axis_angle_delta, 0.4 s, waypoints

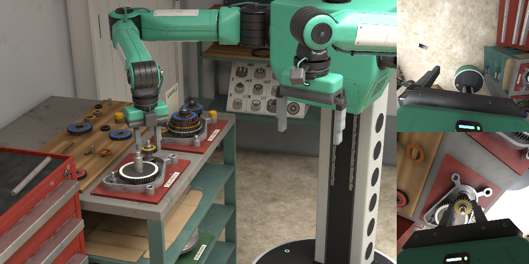R 526 -320 76, 0 -1 -100, -85 53 -1, 43. L 675 236 307, 0 0 -100, 0 -100 0, 110. Base. Camera 1765 771 836, -74 -55 -40, -58 81 -3

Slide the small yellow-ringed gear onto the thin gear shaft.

right position: 0.0 0.0 -2.1; rotation: 0.61 -0.79 -0.09 0.1; gripper: 3.4
left position: 0.0 0.0 0.0
base: 0.0 0.0 0.0
